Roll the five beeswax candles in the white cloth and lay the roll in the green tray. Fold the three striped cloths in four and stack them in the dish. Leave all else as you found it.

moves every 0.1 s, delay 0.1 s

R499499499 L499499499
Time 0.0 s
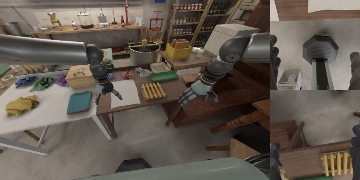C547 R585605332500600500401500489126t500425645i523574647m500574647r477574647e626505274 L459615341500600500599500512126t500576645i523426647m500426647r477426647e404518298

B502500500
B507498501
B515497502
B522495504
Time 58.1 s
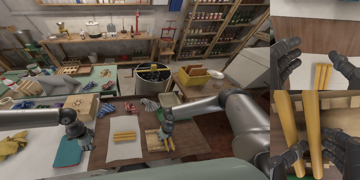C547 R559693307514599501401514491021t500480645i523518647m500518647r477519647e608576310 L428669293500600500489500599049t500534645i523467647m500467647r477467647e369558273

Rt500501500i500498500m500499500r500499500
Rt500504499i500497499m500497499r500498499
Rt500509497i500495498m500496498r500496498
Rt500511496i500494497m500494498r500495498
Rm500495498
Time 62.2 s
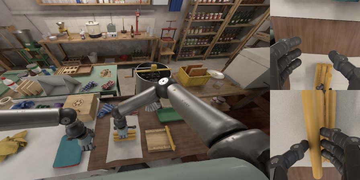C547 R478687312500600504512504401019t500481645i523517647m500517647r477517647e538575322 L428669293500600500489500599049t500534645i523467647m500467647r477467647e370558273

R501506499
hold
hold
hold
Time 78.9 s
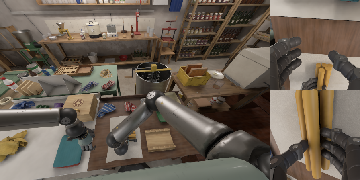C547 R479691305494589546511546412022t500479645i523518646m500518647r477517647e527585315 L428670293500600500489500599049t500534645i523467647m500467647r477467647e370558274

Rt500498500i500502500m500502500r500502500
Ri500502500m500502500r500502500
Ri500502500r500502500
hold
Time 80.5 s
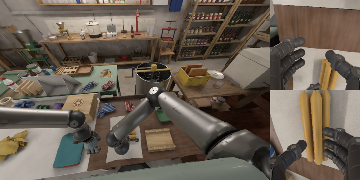C547 R483681300495592539511539409031t500475645i523523646m500523647r477523647e530578319 L440674288499600499489501599036t500528645i523474647m500474647r477474647e379564284

R521500481488500499500e524495510 L524508488t500498500
R521501480487500499500 L525508489499499499500t500494498i500504499m500504499r500504499
R520501481487500498500 L524508489t500500501i500501500m500501500r500501500
R520500481487500498500 L523508489
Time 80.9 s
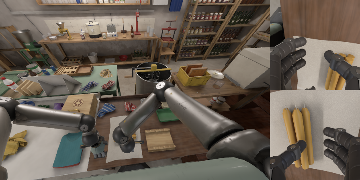C547 R492682292497598521512521403032t500475645i523524647m500524647r477524647e541577323 L450677283500600498488502599029t500524644i523477646m500477646r477477646e387570292

R520500481488500499500e532506504 L523508488499500500500i500498501m500498501r500498501
R520501481488500499500e533509502 L523509488
R517508484489501499500 L519513491i500499500m500499500r500499500
R513515488492500499500 L514518493
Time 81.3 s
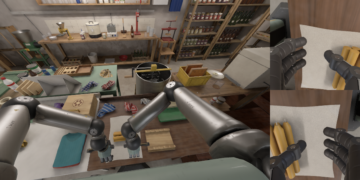C547 R500683284500600503512503401032t500475645i523524647m500524647r477524647e553580323 L460682278500600497488503599032t500526645i523476647m500476647r477476647e397578297

R508519493496500499500 L507520496e509513501
R502519497 L502519498
R500515499 L500515499
R500510500 L500510499
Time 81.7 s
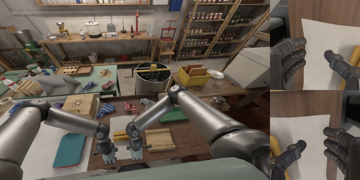C547 R503691282501600497512497401032t500475645i523524647m500524647r477524647e555585322 L462691277500600497488503599033t500526645i523476647m500476647r477476647e400583296

hold
R501501499 L501500500
hold
hold
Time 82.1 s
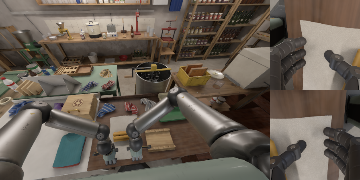C547 R503693282501600497512497401032t500475645i523524647m500524647r477524647e555586321 L462693278500600497488503599033t500526645i523476647m500476647r477476647e399584296

L501500499
R500501499 L501502499
R500502499 L500503499
R501503498 L500503499
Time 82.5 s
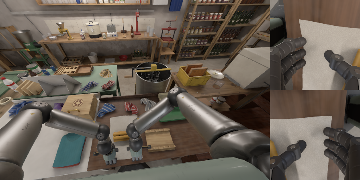C547 R502693282501600497512497401032t500475645i523524647m500524647r477524647e555587321 L462693278500600497488503599033t500526645i523476647m500476647r477476647e400584296

R501504498 L500504499499500500500
R501505498 L501505499
R501505498499499501500 L501505499
R501504498 L500505499
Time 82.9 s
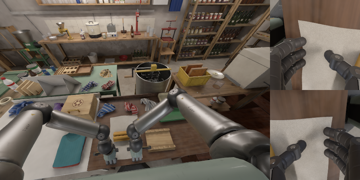C547 R503696281500600496512496401032t500475645i523524647m500524647r477524647e556588321 L462696278500600496488504599033t500526645i523476647m500476647r477476647e400585295

R501502499500500500500 L500503499
R500502499 L500502499
hold
hold
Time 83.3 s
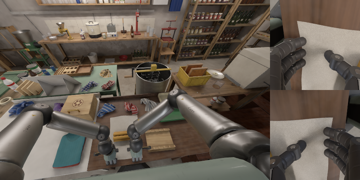C547 R503697281500600496512496401032t500475645i523524647m500524647r477524647e556589320 L462697278500600496488504599033t500526645i523476647m500476647r477476647e400586295

L501499499
R501499499
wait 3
R500501499 L501501499
hold
R501501499 L500501499
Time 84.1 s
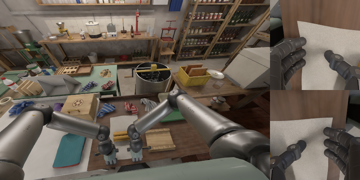C547 R503697281500600496512496401032t500475645i523524647m500524647r477524647e556589320 L462697278500600496488504599033t500526645i523476647m500476647r477476647e400586295

R501502499 L500501499
L500502499
R501502499t500499500 L501502499
L501501499
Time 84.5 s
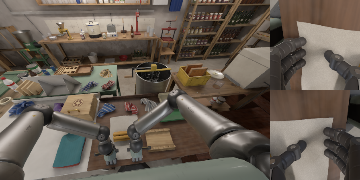C547 R502697281500600497512497401031t500475645i523524647m500524647r477524647e556589320 L462698278500600496488504599033t500526645i523476647m500476647r477476647e400587295

L501502499
Lt500499500
Rt500498501 L501501499
hold
R501501499t500499501 Lt500499500
R501501500t500504499i500497499m500497499r500497499 L500501500t500496499i500502500m500502500r500502500
R500501501t500510497i500494498m500494498r500494498 L500501501t500499500i500501500m500501500r500501500
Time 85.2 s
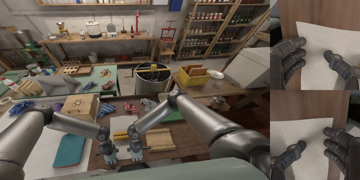C547 R502697281500600497512497401031t500476644i523523646m500523647r477524646e556589320 L462698278500600497488504599031t500525645i523476647m500476647r477476647e400587295

R500501502t500517494i500491497m500490497r500490497 L500501501t500497500i500504500m500504500r500504500
R500501502t500517494i500491498m500491498r500491498 L500501501t500496499i500502499m500502499r500502499
Ri500493499m500492499r500493499 L500501502t500500501i500501500m500501500r500501500
R500500501t500508497i500494499m500494499r500494499 Lt500498501i500503500m500503500r500503500
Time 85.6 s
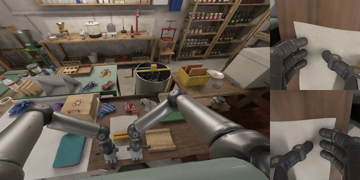C547 R502698282500600496512496401005t500491639i523514644m500514644r477514644e556589320 L462698279500600496488504599024t500521644i523479646m500479646r477479646e400587295

R500499499t500490506i500505503m500505503r500505503 L500499499500500500500t500498501i500504501m500504501r500504501
Rt500490507i500503503m500503503r500503503 Lt500497501
Rt500495504i500502502m500502502r500502502 L501500499t500499500i500501500m500501500r500501500
R501500499t500508497i500494498m500494498r500495498 Lt500492498i500504499m500504499r500504499
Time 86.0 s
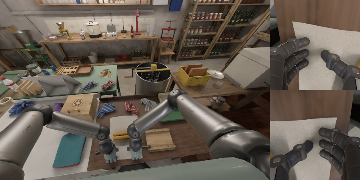C547 R502698282500600496512496401011t500486643i523516646m500515646r477515646e556589320 L462698279500600496488504599019t500519645i523482647m500482647r477482647e400586295

Rt500516493i500490497m500490497r500491497 Lt500485494i500508497m500508497r500508497
Rt500514494 Lt500482493i500509497m500509497r500509497
Rt500490504i500504502m500505502r500504502 Lt500492497i500505499m500505499r500505499
Rt500487505 Lt500508504i500497502m500497502r500497502
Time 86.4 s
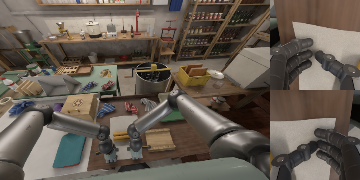C547 R502698282500600496512496401000t500496640i523508644m500510645r477508644e556589320 L462698279500600496488504599000t500505640i523490644m500489644r477490644e400587295

Lt500512505
Ri500504501m500505501r500504501
Rt500494502i500503501m500504501r500503501
Rt500494502i500503501m500504501r500503501 Li500499500m500499500r500499500
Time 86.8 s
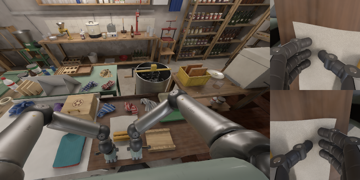C547 R502698282500600496512496401012t500486643i523515646m500515646r477514646e556589320 L462698279500600496488504599013t500516644i523485647m500485647r477485647e400587295

Rt500493502 Lt500502501
R501500500t500489502i500506500m500506501r500506501 L500499500t500505501i500496500m500496500r500496500
R501499501501500500500t500485502i500510500m500510500r500511500 L500498500501500500500t500510501i500493500m500493500r500493500
R501498501502500500500t500481502i500511500m500514500r500513500 L500496500502500500500t500515500i500490500m500490500r500490500
R501497501502500500500t500479501i500511500r500511500 L500495500502500500500t500513500i500489500m500489500r500489500
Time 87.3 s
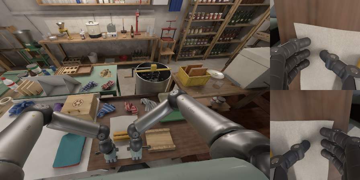C547 R502697283500600497512497401027t500477645i523521647m500522647r477521647e556589320 L462698279500600497488503599022t500521645i523481647m500481647r477481647e399586295

R500496501502500500500t500484500i500510500m500509500r500510500 L500495500502500501500t500511500i500488500m500488500r500488500
R500496501t500491499i500510500m500508500r500509500 L501495500502500501500t500510500i500488500m500488500r500488500
R501497500501500500500t500498499 Li500491500m500491500r500491500
hold
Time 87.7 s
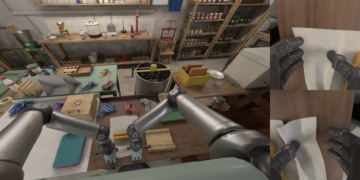C547 R502696283500600500512500401055t500461645i523533647m500533647r477533647e555588321 L462696280500600500488500599048t500534645i523468647m500468647r477468647e400586295

hold
Rt500501500 L500499499
hold
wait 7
R500500500 L501501500
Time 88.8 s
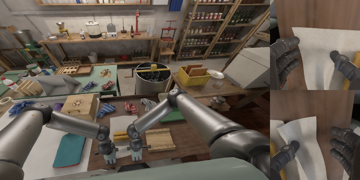C547 R502696283500600500512500401056t500462645i523535647m500536647r477535647e555588321 L462696280500600500488500599055t500537645i523464647m500464647r477464647e400585295

R500501500 L501502500
L501502500
R501501499 L501503501
R500502500 L500503501500499499500
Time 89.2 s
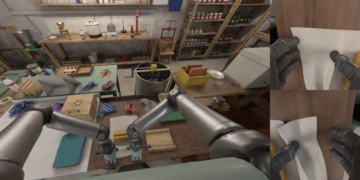C547 R502696283500600500512500401056t500462645i523535647m500536647r477535647e555588320 L462697280500600500488500599055t500537645i523464647m500464647r477464647e400586295

L500502500
L500501500501500500500
L501500499
hold
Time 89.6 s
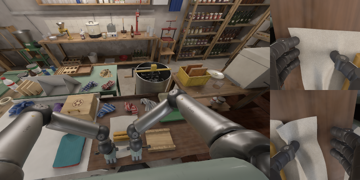C547 R502697284500600500512500401056t500462645i523535647m500536647r477535647e555588320 L462698281500600501488500599055t500537645i523464647m500464647r477464647e399586294

L501499499
R501500499
R501501499 L501500499
R501502499 L501502499
R500503500 L500503499
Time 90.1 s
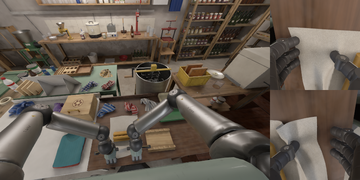C547 R502697284500600500512500401056t500462645i523535647m500536647r477535647e555589320 L462698280500600500488500599055t500537645i523464647m500464647r477464647e400587294

R500503500 L500503499
hold
hold
Rr500501500
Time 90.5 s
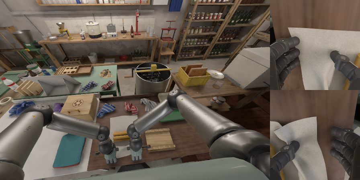C547 R502698284500600500512500401056t500462645i523536647m500536647r477536646e555589321 L462699281500600500488500599055t500537645i523465646m500465646r477464647e399587295

Ri500501500 Li500499501
Lt500501500
Lm500499501
R500502499 L500502499
Li500498501m500498501
hold
Rr500501501 Lm500498500
hold
Lm500498500
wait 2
Li500497501
Rt500501500i500499500m500499500r500499500 L500502500t500499500i500500501m500501500r500501500
Rt500505500i500497500m500498500r500498500 Lt500495500i500502500m500502500r500503500
Rt500510498i500495499m500495499r500495499 L500502501t500489498i500506499m500506499r500506499
Rt500517497i500491499m500491499r500491499 Lt500482497i500510499m500509499r500509499
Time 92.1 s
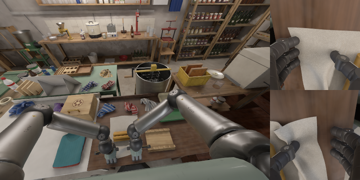C547 R502698284500600500512500401055t500463645i523535647m500535647r477535646e555589320 L462699281500600500488500599054t500536645i523465647m500464647r477466647e400587295

Ri500492499m500491499r500491499 L500502501500500500500t500480495i500512498m500511498r500510498
R501502500500500500500t500514497i500491499m500490499r500490499 L499502501i500510499m500510499r500509499
Rt500505500i500495500m500494500r500493500 L500502502t500491498i500508499m500508499r500507499
R501502501500501500500t500492502i500502501m500502501r500501501 L500501502t500499501i500505501m500505501
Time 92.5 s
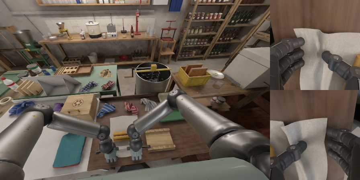C547 R502698284500600499512499401030t500479642i523526645m500526645r477527645e556589320 L462699281500600499488501599025t500518641i523476645m500475645r477476645e400587295

Rt500491503i500502502m500502502r500501502 L500501502t500502502i500502501m500502501r500502501
R500502501500500500500i500503502m500503502r500502502 L500502502t500507503i500498501m500498501r500498501
Rt500497502i500501501m500501501r500501501 Lt500509503i500497502m500497502r500497502
Rt500502501i500499500m500499500r500499500 L500503502t500509502i500496501m500497501r500496501
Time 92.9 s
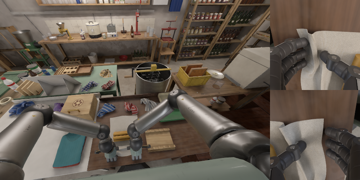C546 R502698284500600498512498401035t500474644i523526647m500526647r477527647e556589321 L461699282500600499488501599024t500519643i523478645m500478645r477478646e400587295

Rt500507499i500496499m500497499r500497499 L500503502500500499500t500507502i500498501m500499501r500498501
Rt500511497i500493498m500494498r500494498 L500503502t500506502i500499501m500499501
R501503498499500500500t500512496i500493498m500493498r500493498 L500502503t500502502i500501501m500502501r500502501
Rt500514495i500492498m500492498r500492498 Lt500498500m500501500r500502499
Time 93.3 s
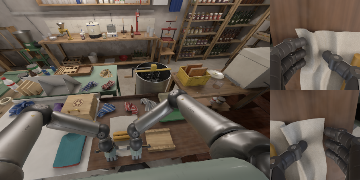C546 R502698284500600499512499401025t500481643i523523646m500523645r477524645e556589321 L461699283501600499488501599029t500523643i523476646m500476646r477476646e399586295

Rt500507499i500495500m500495500r500495500 Lt500491498i500505499m500505499r500506498
Rt500503500 Lt500487496i500507498m500507498r500508498
R500502500t500487505i500504503m500504503r500503503 L500502501t500490497i500506499m500506499r500505499
Ri500506503m500505503r500505503 Lt500495499
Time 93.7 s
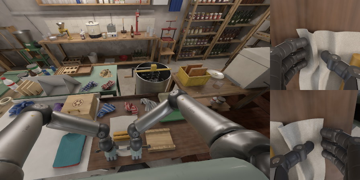C547 R502698284500600497512497401012t500489641i523518645m500518645r477518645e556589320 L461699283501600499488501599017t500515642i523481645m500481645r477482645e399586295

Rm500506503 L500501500t500510504i500496502m500496502r500495502
Rt500492503i500506502m500506502r500505502 L500502500t500511504i500494503m500494502r500493502
R500500499t500492503i500506502m500506502r500505502 L500500499500500500500i500493503m500493502
L500500499t500508502m500493502
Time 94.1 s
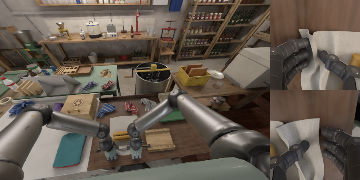C547 R502698284500600498512498401024t500480644i523521647m500521647r477521647e556589321 L461699283501600499488501599020t500518643i523481646m500480646r477480646e399586295

Rt500493502 Lt500507502i500494502r500497501
Ri500501500m500501500r500501500 Lt500507501r500500501
Ri500500499m500500499 Lt500506502m500498501r500501500
Rt500495501i500499499r500500499 Li500496501
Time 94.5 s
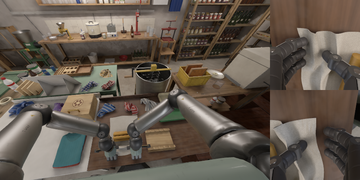C547 R502697284500600498512498401031t500476645i523524648m500524648r477524648e556589321 L461698283501600499488501599030t500523644i523478647m500476647r477476647e399586295

Ri500498499m500498499r500499499 Lm500500501
Rr500498499 Lm500501500
hold
R501501500t500497501 Lm500501500
Li500499500
R501500500 Lm500502499
R501498500t500498500 Li500499500
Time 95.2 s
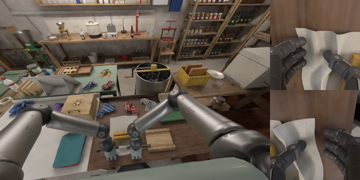C547 R502697284500600498512498401031t500474646i523523647m500523647r477522647e556588321 L461698283501600499488501599030t500524645i523476647m500476647r477477647e399586295

R501497500t500496500i500502500m500502500r500502500 Li500501500m500502499
R500497500t500495499i500505500m500505500r500506500 Lt500503501
R500497501t500497499
R500498503r500504500 Lt500502501i500501500
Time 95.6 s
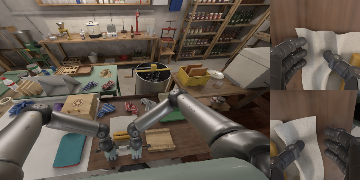C547 R502696285500600498512498401039t500470645i523526647m500526647r477526647e556588321 L461698283501600499488501599029t500524645i523476647m500478646r477477647e399586295

R501499504 Li500502500
R501500503
R500500503 Li500502499
R500500502
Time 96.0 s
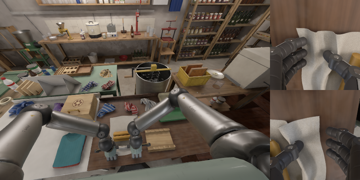C547 R502696286500600498512498401040t500470645i523528647m500528647r477528647e557587321 L461698283501600499488501599028t500524645i523478647m500478646r477477647e399586295

R500499501
hold
Li500499500
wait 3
R501501500
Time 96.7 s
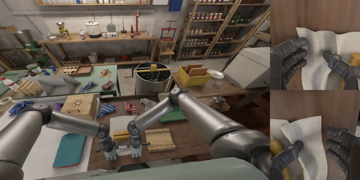C547 R502696287500600498512498401040t500470645i523528647m500528647r477528647e557587321 L461698283501600499488501599028t500524645i523478646m500478646r477477647e399586295

R501502500 Lt500503500
R501502499501500499500
R500502499
hold
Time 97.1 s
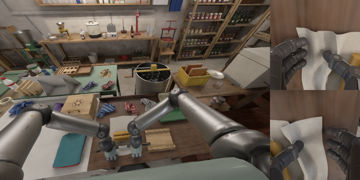C547 R502697287501600499512498401040t500470645i523528647m500528647r477528647e556587321 L461698283501600499488501599028t500524644i523478646m500478646r477477647e399586295

Lt500502501
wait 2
R501501499
R501502499
R501502499 Lt500502502
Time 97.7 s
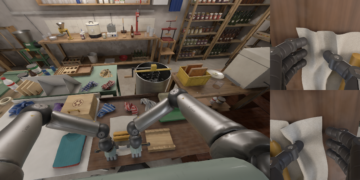C547 R502697287501600499512499401040t500470645i523528647m500528647r477528647e556588321 L461698283501600499488501599028t500524644i523478646m500478646r477478647e399586295

R501503499
hold
Rt500501501
Rm500501500
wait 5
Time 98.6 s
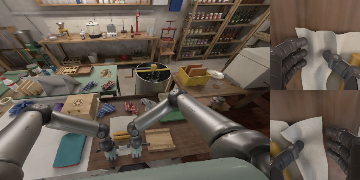C547 R502698287500600499512499401040t500471645i523528647m500528647r477528647e556588321 L461698283501600499488501599028t500523645i523478646m500478646r477478647e399586295

R500503500t500501500i500499500m500499500 Lt500503500
Rt500505499i500497499m500497499r500498499
R500503501499500500500t500510498i500494499m500495499r500495499
R501502501t500515496i500492498m500492498r500492498
R501502501t500518494i500490498m500490498r500490498
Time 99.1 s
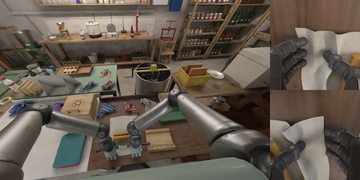C547 R502698288500600499512499401029t500477643i523523646m500524646r477525646e556588321 L461698283501600499488501599028t500524644i523478646m500478646r477478647e399586295

Rt500513496r500492499
R500501501t500509497i500493499m500493499r500493499 Lt500502501
R500502502t500503500m500496500r500495500
Rt500501501
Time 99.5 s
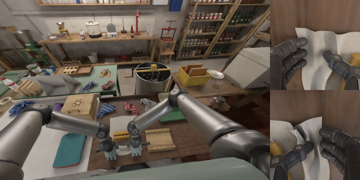C547 R502698288500600498512498401008t500490639i523514644m500515644r477517644e557588321 L461698283501600499488501599028t500524645i523478646m500478646r477478647e399586295

R501502502t500498502i500499501m500499501r500498501
R501502503t500499502r500498501
R501503504t500498502r500499501
R501503504t500503500i500497500m500497500r500496500 Lt500502502
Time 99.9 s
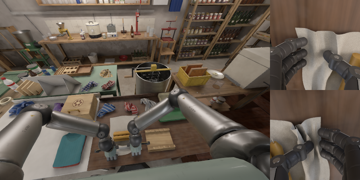C546 R502698289500600497512497401010t500489641i523514645m500515645r477516645e557588321 L461699283501600499488501599028t500524645i523478646m500478646r477478647e399586295

R501503504m500496500
R500503504t500508497i500494499m500494499r500493499
R500503504
R501502504t500508497i500494499m500494499r500494499 Lt500502501
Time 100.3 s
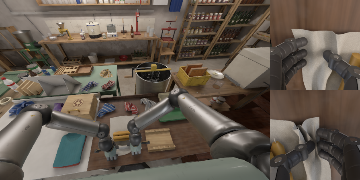C546 R501698290500600498512498401000t500494640i523510644m500511644r477511644e557588321 L461698284501600499488501599028t500524645i523478646m500478646r477478647e399586295

R501502504500500500500t500507497i500495499m500494499r500495499
Ri500496499r500496500
R501503503t500506498i500497499m500493499r500496500
R501503503t500506498i500497500m500492499
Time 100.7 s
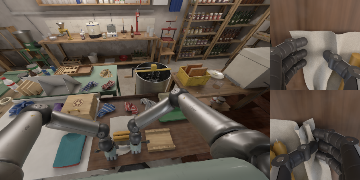C546 R501698290500600497513497401000t500497639i523505643m500512645r477506644e557587322 L461698284501600499488501599028t500524645i523478646m500478646r477478647e399586295

R501503504m500491498 Lt500502500
R501503505t500506498i500498500r500498499
R501503505i500498499m500489497r500498499
Rt500505498i500498499r500497499
